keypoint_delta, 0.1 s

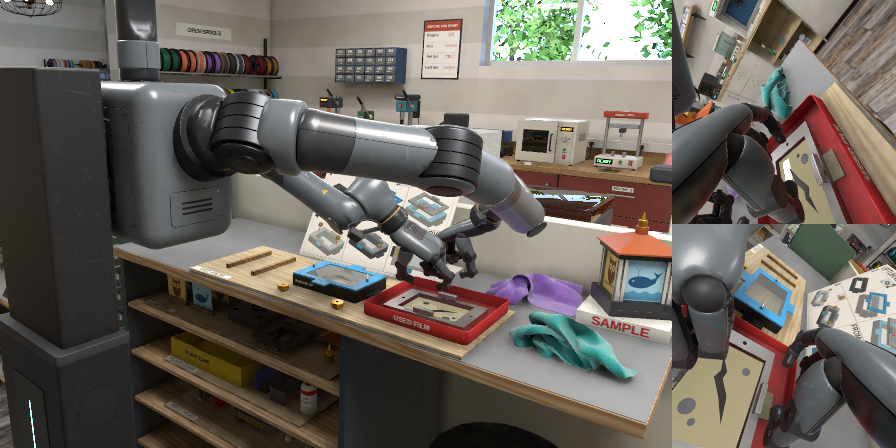R 257 391 1152, -1 100 0, -68 -1 73, 31, tips 18 14 109, 27 78 110, 6 44 75, -13 40 66. L 191 386 1063, 20 94 26, -87 5 48, 30, tips 17 -14 109, 27 -79 110, 6 -44 75, -13 -40 66. Base. Camera 473, 1 24 97, 100 -2 0

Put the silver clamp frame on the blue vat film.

R500504501503499495497499502t500500500i499500500m500500500r500500500 L500504500496501503504500499t500500500i500500500m500500500r500500500 B500500500
